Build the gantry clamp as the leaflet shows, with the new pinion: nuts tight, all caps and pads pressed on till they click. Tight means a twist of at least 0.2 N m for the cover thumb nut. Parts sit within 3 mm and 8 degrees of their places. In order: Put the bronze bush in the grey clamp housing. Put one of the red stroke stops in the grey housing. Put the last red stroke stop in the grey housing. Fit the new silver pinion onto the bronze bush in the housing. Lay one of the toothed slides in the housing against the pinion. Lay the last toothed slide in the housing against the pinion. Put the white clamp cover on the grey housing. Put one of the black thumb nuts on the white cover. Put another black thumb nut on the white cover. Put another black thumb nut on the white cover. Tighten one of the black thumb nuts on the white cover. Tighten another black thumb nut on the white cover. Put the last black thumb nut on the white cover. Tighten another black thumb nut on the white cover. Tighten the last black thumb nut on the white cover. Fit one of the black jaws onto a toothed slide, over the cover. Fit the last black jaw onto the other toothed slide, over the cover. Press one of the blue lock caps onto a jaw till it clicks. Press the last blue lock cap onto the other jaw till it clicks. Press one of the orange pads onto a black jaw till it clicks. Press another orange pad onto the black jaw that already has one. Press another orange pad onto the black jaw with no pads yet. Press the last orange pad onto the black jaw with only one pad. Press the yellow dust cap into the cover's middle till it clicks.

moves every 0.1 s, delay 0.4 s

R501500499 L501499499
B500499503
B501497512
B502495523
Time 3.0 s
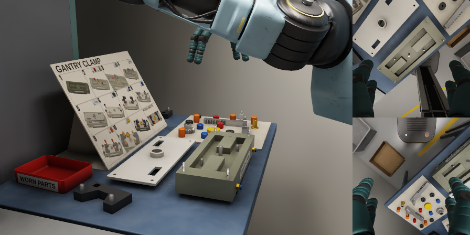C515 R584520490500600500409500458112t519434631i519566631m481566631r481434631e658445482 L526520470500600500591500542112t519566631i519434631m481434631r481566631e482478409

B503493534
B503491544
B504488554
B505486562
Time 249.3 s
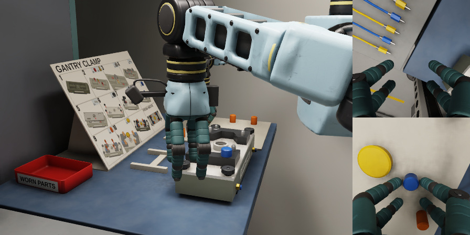C515 R523586555501600507402500518026t519479631i519520631m481521631r481479631e594519573 L503554385500600500489500599052t518534631i519466631m481466631r481534631e548513325

R501498499t500522490i500467482m500469483r500531483
R501493499t500529484i500460472m500467476r500533476
R501485496i500459470r500529478
R503476485t500530484i500457469m500470477r500530478
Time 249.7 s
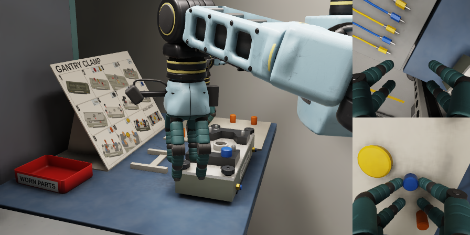C515 R523586555501600507402500518020t519481630i519517630m481514629r481485629e594519573 L503554385500600500489500599052t518534631i519466631m481466631r481534631e548513325

R504470471500501500500
R506471454500502500500e486494500
R507475442500502501500e478494498
R508478435500503501500
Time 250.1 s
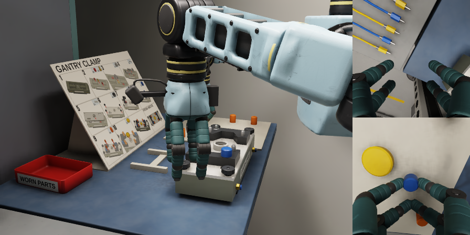C515 R523583554501600507402500518016t519483629i519516630m481505626r481495626e594519573 L503554385500600500489500599052t518534631i519466631m481466631r481534631e548513325

R508479433
R508480433500503500500
R508480433
R508480433499503500500
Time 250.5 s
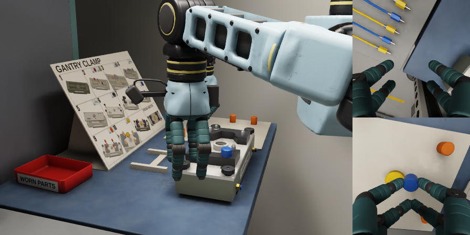C515 R524573538500600508402498520016t519483629i519516630m481505626r481495626e591517573 L503554385500600500489500599052t518534631i519466631m481466631r481534631e548513325

R509480433499503501500
R509481435e446491471
R508485441499502501500e451489469
R506495457e464495474
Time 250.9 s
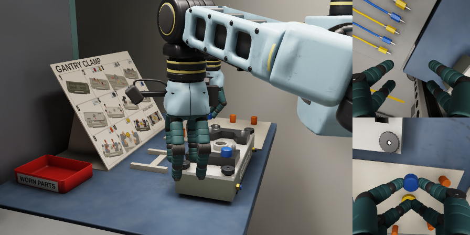C515 R526566515499600508403498523016t519483629i519516630m481505626r481495626e577516570 L503554385500600500489500599052t518534631i519466631m481466631r481534631e548513325

R504505475499501500500e479502483
R503507489e492503494
hold
hold
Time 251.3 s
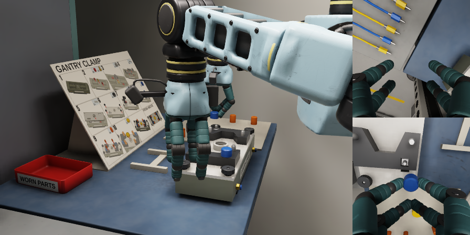C515 R528561494498600508403496525016t519483629i519516630m481505626r481495626e559513562 L503554385500600500489500599052t518534631i519466631m481466631r481534631e548513325

hold
hold
R501500500500500499500
R500501501501500498500
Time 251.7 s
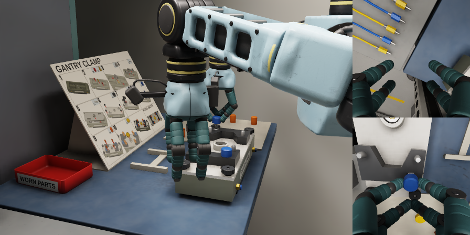C515 R529562490499600508404497526016t519483629i519516630m481505626r481495626e553513558 L503554385500600500489500599052t518534631i519466631m481466631r481534631e548513325

R500502501
R500504501501500499500
R501505501
R501506501
R501506501t500529485i501457468r500529477
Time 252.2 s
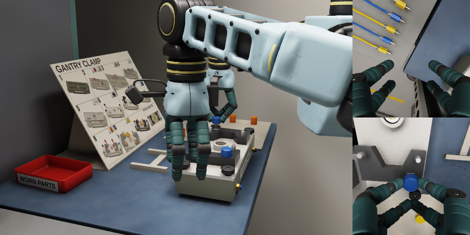C515 R529563489500600508403498526016t519483629i519516630m481505626r481495626e553513557 L503554385500600500489500599052t518534631i519466631m481466631r481534631e548513325

R501506501
R501506500
R501506500
R501506500
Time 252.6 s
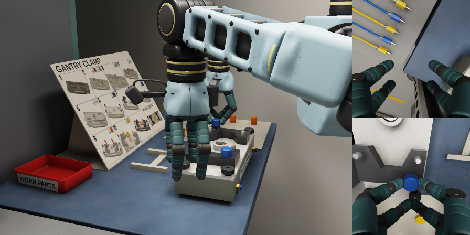C515 R529564490501600509403498526016t519483629i519516630m481505626r481495626e553514557 L503554385500600500489500599052t518534631i519466631m481466631r481534631e548513325

R501506501
R501507501
hold
hold
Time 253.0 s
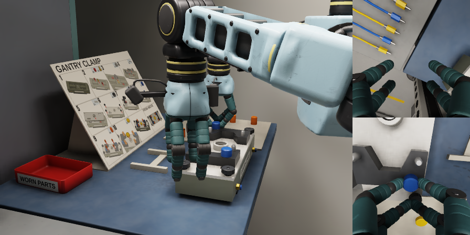C515 R529566490501600509403498526016t519483629i519516630m481505626r481495626e553515557 L503554385500600500489500599052t518534631i519466631m481466631r481534631e548513325

hold
R501503500t500522490i501465479m500476484r500523484
R501501500t500508497i500487495m500491495r500509495
R501500500t500499500i500501500m500501500r500499500
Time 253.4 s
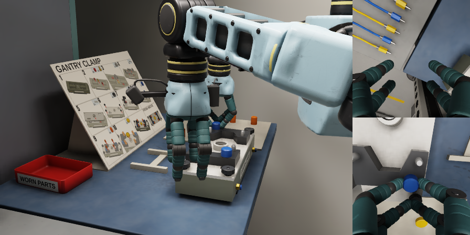C515 R529567490500600508403498526016t519483629i519515630m481505626r481495626e553516557 L503554385500600500489500599052t518534631i519466631m481466631r481534631e548513325

R501499501t500497500i500503500m500503500r500497500
R501492501t500496500i500505500m500504500r500495500
R499483504t500498500i500502500m500507501r500493501
R493475515t500497501i500503500m500509502r500492502
R486475530500502500500m500508502r500493502
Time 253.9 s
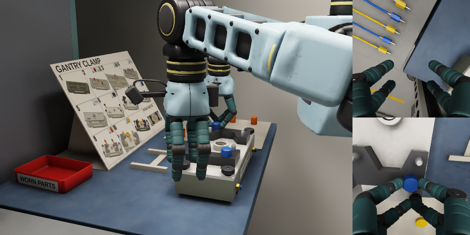C515 R529567490500600508403498526018t519483629i519516630m481505627r481494626e553515557 L503554385500600500489500599052t518534631i519466631m481466631r481534631e548513325

R478489547500503499500t500499501i500503500m500508502r500492502
R472506559500503499500m500507502r500493502
R469519565500503499500t500499501i500502501m500506502r500493502
R467524567500504500500
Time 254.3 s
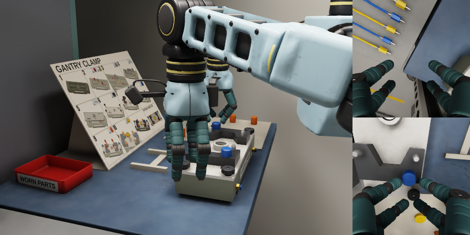C515 R528562491500600509403498526026t519478630i519520630m481512628r481488627e554514558 L503554385500600500489500599052t518534631i519466631m481466631r481534631e548513325

R468526566500504500500m500503501r500497501
R471525561501503500500
R479523545501502500500
R488521528
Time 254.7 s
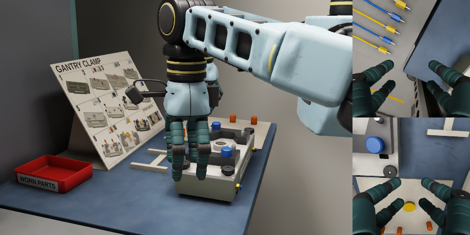C515 R519562509502600508404500529030t519477631i519523630m481521630r481479630e564514565 L503554385500600500489500599052t518534631i519466631m481466631r481534631e548513325

R495514513501501501500
R499507505
hold
hold
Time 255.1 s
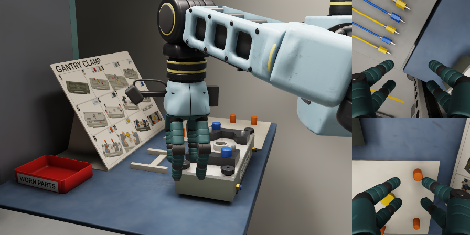C515 R508570530504600507406502533032t519476631i519524631m481523631r481477631e570517568 L503554385500600500489500599052t518534631i519466631m481466631r481534631e548513325

hold
R501505500500500501500
R501511500499500501500
R501518500
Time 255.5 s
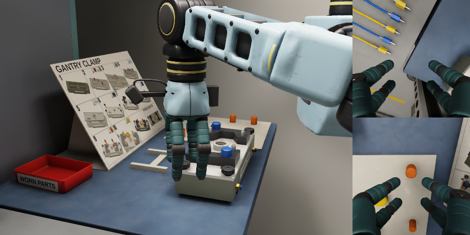C515 R507574533504600507406501534032t519476631i519524631m481523631r481477631e571518568 L503554385500600500489500599052t518534631i519466631m481466631r481534631e548513325

R501523500499500501500e501505500
R501522500e500502500
R501518500t500506500i500495500m500495500r500504500e500502500
R501510500
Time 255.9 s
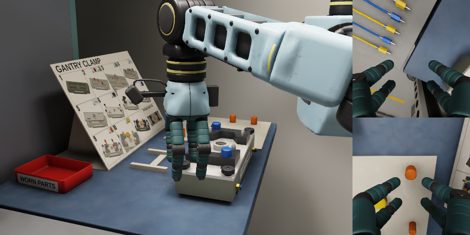C515 R507575533503600507406500534032t519476631i519524631m481523631r481477631e571519568 L503554385500600500489500599052t518534631i519466631m481466631r481534631e548513325

R501505500t500506500i500495500
Rt500504500i500495500m500496500r500504500
Rt500501499i500499499m500499500r500500501
Rt500508497i500489496m500489497r500510497
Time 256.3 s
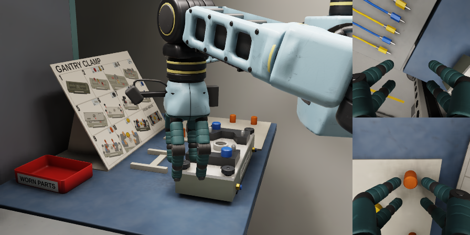C515 R507583533502600506406500534027t519479631i519522631m481522631r481478631e571520568 L503554385500600500489500599052t518534631i519466631m481466631r481534631e548514325

R501498500t500515493i500478490m500480491r500520491
R501491499t500521490i500468483m500471484r500530484
R502482495t500522489i500466480m500475484r500525484
R504474478t499523489i500464479m500479487r500521487
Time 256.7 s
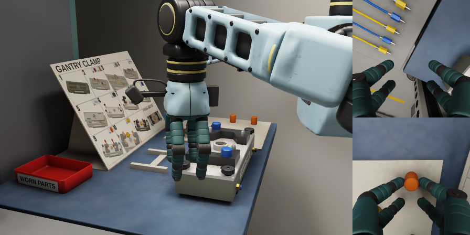C515 R507584533502600506406500534020t519483631i519519631m481518631r481481631e571521568 L503554385500600500489500599052t518534631i519466631m481466631r481534631e548514325

R505470458m500479487
R507471440500500501500t500524488i500462477m500477485r500523486
R508475430t500526485i500459472m500474481r500526481
R509478425t500529483i500456468m500471477r500529477
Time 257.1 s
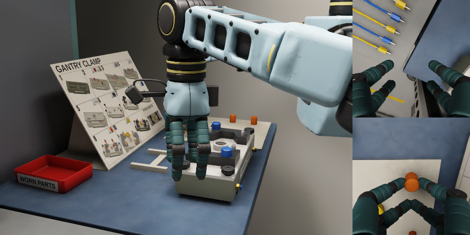C515 R507581533502600506406500534015t519485630i519517630m481505626r481494626e571520568 L503554385500600500489500599052t518534631i519466631m481466631r481534631e548514325

R509480424500500500500
R509480424500500501500
R509480424
R509480423
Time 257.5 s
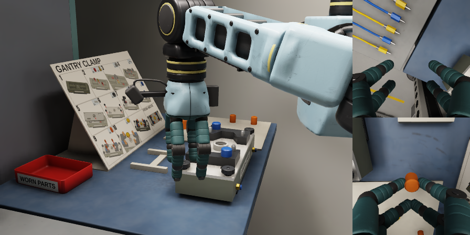C515 R509571512501600507406498534014t519486629i519516630m481504626r481495626e563518564 L503554385500600500489500599052t518534631i519466631m481466631r481534631e548513325

R510480424e460487442
R509481425
R509483431500500501500
R507493448
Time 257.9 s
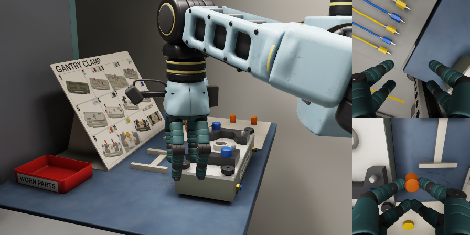C515 R511564485500600508406497534014t518486629i519516630m481504626r481495626e547516551 L503554385500600500489500599052t518534631i519466631m481466631r481534631e548513325

R505503468
R503507486
hold
hold
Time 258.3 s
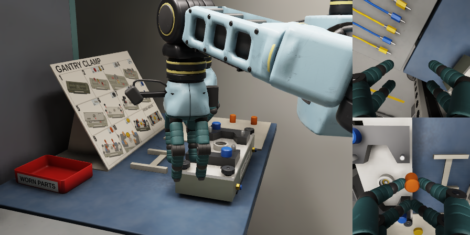C515 R514558460500600509406497534014t518486629i519516630m481504626r481495626e534512531 L503554385500600500489500599052t518534631i519466631m481466631r481534631e548513325

R501500500
R501500500499499500500
hold
hold
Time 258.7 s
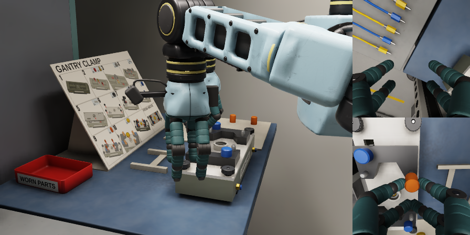C515 R514559454499600508406497534014t518486629i519516630m481504626r481495626e532512524 L503554385500600500489500599052t518534631i519466631m481466631r481534631e548513325

hold
Rt500528484i499456467
hold
hold
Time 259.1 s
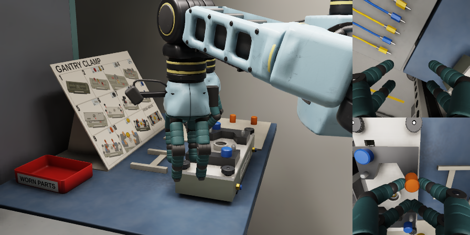C515 R514560454499600508406497533014t518486629i519516630m481504626r481495626e532512524 L503554385500600500489500599052t518534631i519466631m481466631r481534631e548513325

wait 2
R501500500500501501500
R501502499
R501504499
R501505500
R501506501
R501506501
R501506501i499456466
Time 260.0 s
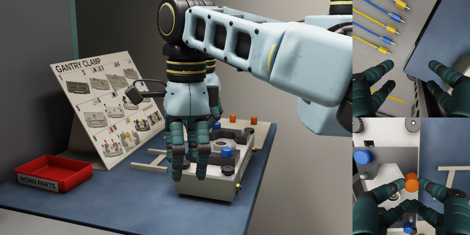C515 R514560454499600508406496534014t518486629i519516630m481504626r481495626e532512524 L503554385500600500489500599052t518534631i519466631m481466631r481534631e548513325

R501505501i499456466
R501505501i499456466
R501506501i499456466
R501506501i499456466
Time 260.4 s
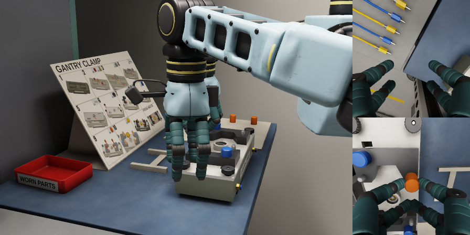C515 R514562454499600508406496534014t518486629i519516630m481504626r481495626e531513524 L503554385500600500489500599052t518534631i519466631m481466631r481534631e548513325

R502506501i499456466
R502507501i499456466
R501507501i498456466
Rt501528485i498456467
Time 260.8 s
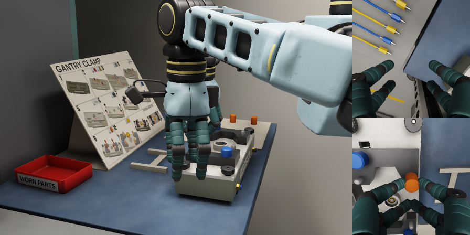C515 R514564454499600508406496534014t518486629i519516630m481504626r481495626e531514524 L503554385500600500489500599052t518534631i519466631m481466631r481534631e548513325

R501506501i498456466
Ri498456466
R501506501i498456466
Ri498456466
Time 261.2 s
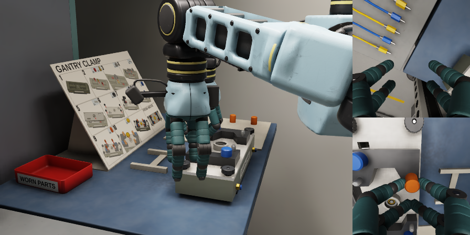C515 R514565454498600507406496534014t518486629i519516630m481504626r481495626e532514524 L503554385500600500489500599052t518534631i519466631m481466631r481534631e548513325

Rt500521490i498464477m500477484r500523484
R501503501t500508498i499486495m500492496r500508496
R501501501t500499500i500501500m500501500r500499500
Rt500497500i500503500m500503500r500497500
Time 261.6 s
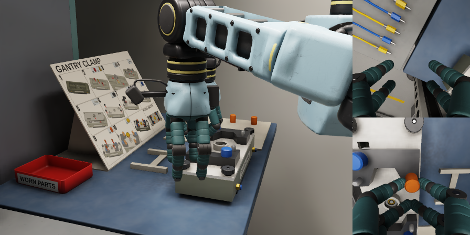C515 R514565454498600507406496534014t519486629i519516630m481504626r481495626e532514525 L503554385500600500489500599052t518534631i519466631m481466631r481534631e548513325

R501500501t500495500i500504500m500505500r500496500
R501492501t500492500i500506500m500512502r500489502
R502482503t500492501m500513503r500488503
R502470512500501500500t500496502i500503501m500512504r500489504
R503463524m500508503r500492503e509472520
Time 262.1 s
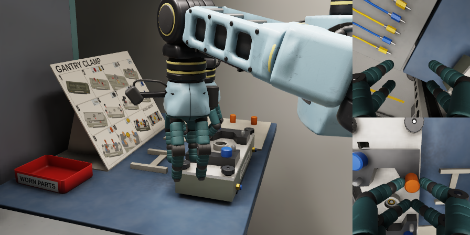C515 R514565454499600507406496534020t519483629i519519631m481507627r481492627e532514524 L503554385500600500489500599052t518534631i519466631m481466631r481534631e548513325

R503472543500502499500m500505502e516477536
R505485559500502499500r500497501e524487549
R505499570500503499500
R506507575500503499500m500501500
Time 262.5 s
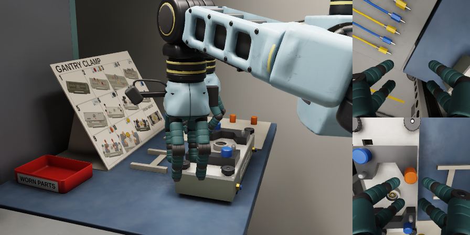C515 R514559456499600507406496535033t519476631i519524631m481520630r481480630e532512525 L503554385500600500489500599052t518534631i519466631m481466631r481534631e548513325

R506511576501503499500r500499500
R507512575501503498500m500501500
R507512575501503498500
R506512576501503499500
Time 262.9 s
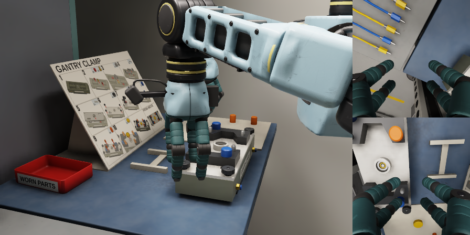C515 R515553472499600507407497537032t519476632i519524631m481523631r481477631e539507541 L503554385500600500489500599052t518534631i519466631m481466631r481534631e548513325

R506512576501503499500
R506512576501504499500
R507512576
R506512576501503499500
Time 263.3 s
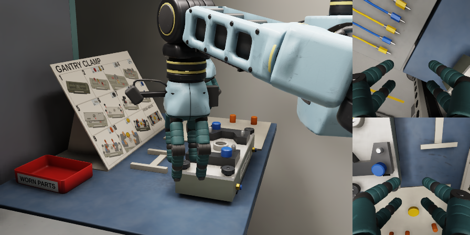C515 R517558501501600506408498540032t519476632i519524631m481524631r481476631e556511559 L503554385500600500489500599052t518534631i519466631m481466631r481534631e549513325

R506512576501503499500
R506512576501503499500
R506512576501503499500
R507512575501503499500
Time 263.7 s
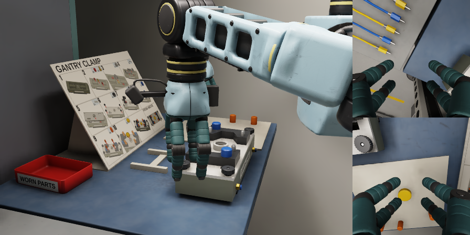C515 R519562527502600506410499544032t519476632i519524631m481524631r481476631e575514570 L503554385500600500489500599052t518534631i519466631m481466631r481534631e548513325

R507512573502503500500
R506512567502503500500
R505514550
R503516531
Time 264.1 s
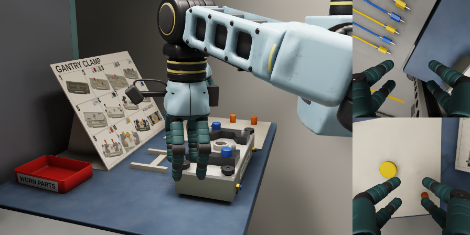C515 R520566549503600506411500546032t519476632i519524631m481524631r481476631e590515573 L503554385500600500489500599052t518534631i519466631m481466631r481534631e548513325

R502512514501501500500
hold
hold
hold
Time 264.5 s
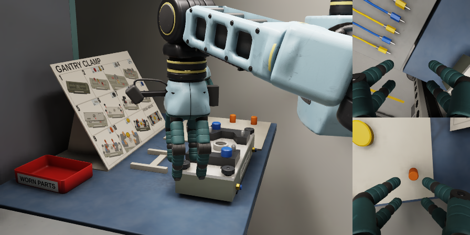C515 R522570572504600506413500549032t519476632i519524631m481524631r481476631e596516574 L503554385500600500489500599052t518534631i519466631m481466631r481534631e548513325

hold
hold
hold
R501500499
hold
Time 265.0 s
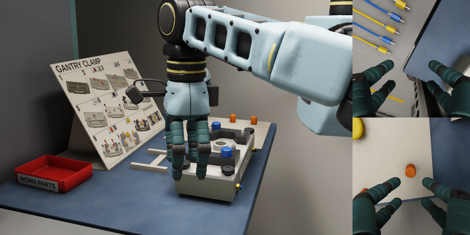C515 R522573576504600507413500550032t519476632i519524631m481524631r481476631e597516574 L503554385500600500489500599052t518534631i519466631m481466631r481534631e548513325

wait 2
R501504499
R501510499
R501519499499499501500
R501524499
R502523499
R502518499t499506500i500494500m500495500r500505500
R501511499
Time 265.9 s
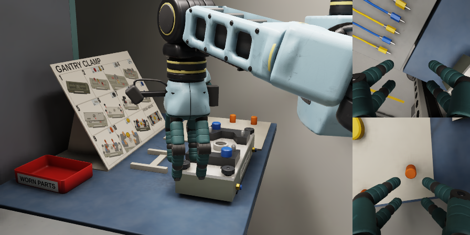C515 R522575575504600507413500550032t519476632i519524631m481524631r481476631e597517574 L503554385500600500489500599052t518534631i519466631m481466631r481534631e548513325

R501505500t500506500i500494500m500495500r500505500
Ri500495500m500495500r500505500
Rt500506498i500492497m500493498r500508498
Rt500511496i500484494m500486495r500514495
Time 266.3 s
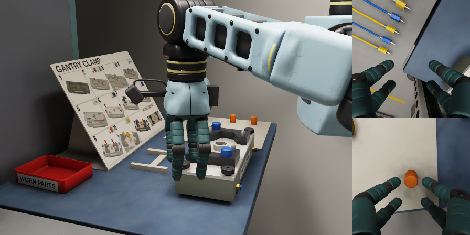C515 R523582575504600506413500549030t519477632i519524631m481523631r481477631e597518573 L503554385500600500489500599052t518534631i519466631m481466631r481534631e548513325

R501498499t500516493i500477489m500479490r500521490
R501491499t500525487i500465479m500470482r500530482
R501482497t500530482i500457469m500469477r500530477
R502470487i500457468r500529477
